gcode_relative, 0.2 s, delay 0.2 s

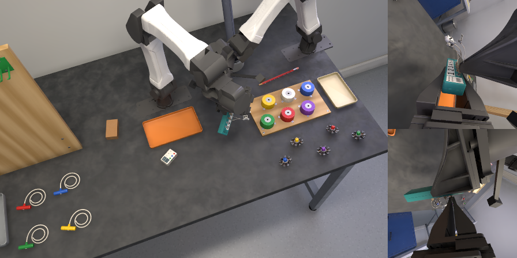R 279 -129 965, 2 57 -82, -66 63 42, 4. L 277 -146 930, 76 -53 -37, -4 -61 79, 29. Camera 802 -421 1863, -48 14 -87, 38 92 -6

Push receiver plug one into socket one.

T1 G91 G1 X-0.1 Y-0.1 Z-1.0 A-0.5 B1.4 C0.0 S0.0
T2 G91 G1 X-0.1 Y0.1 Z-0.3 A0.2 B0.1 C-0.1 S19.1
